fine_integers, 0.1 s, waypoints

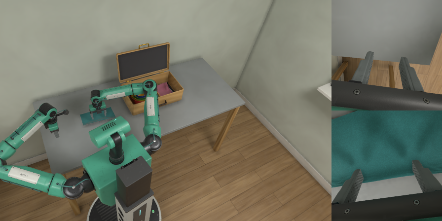R 576 -139 836, 0 0 -100, -21 -98 0, 84. L 478 185 982, 0 -1 -100, -98 21 0, 44. Base. Camera -577 311 2293, 48 -46 -75, -60 -79 11
57595,-13857,83628,31203,-3346,32,8362,47793,18474,98179,19665,-24436,111,4376,0,0,0

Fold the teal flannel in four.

57793,-13865,82035,31216,-3355,48,8362,47798,18472,98177,19744,-24317,107,4376,-1,14,7
